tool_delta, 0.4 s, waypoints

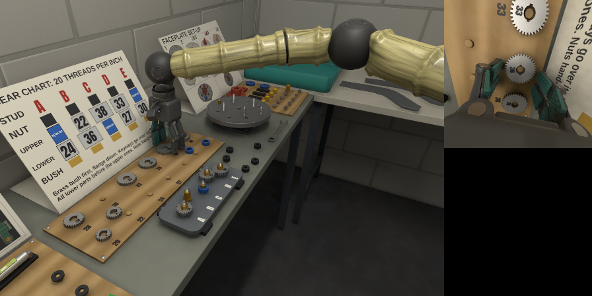R -157 488 802, 0 100 0, -80 0 60, 67. Camera 509, 1 53 85, 100 -1 0

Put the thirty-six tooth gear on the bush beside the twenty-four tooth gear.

R500500500499500501474
